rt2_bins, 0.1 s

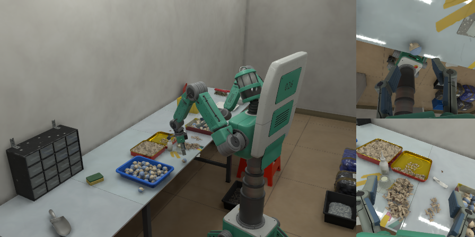R 537 -93 347, 83 38 -41, 42 -91 0, 116. L 450 173 251, -16 -14 -98, 67 -74 0, 60. Base. Camera -859 1689 1346, 61 -68 -39, -75 -66 -1

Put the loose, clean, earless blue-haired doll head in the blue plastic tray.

0 128 128 128 128 128 128 0 128 128 124 128 128 128 123 128 128 128
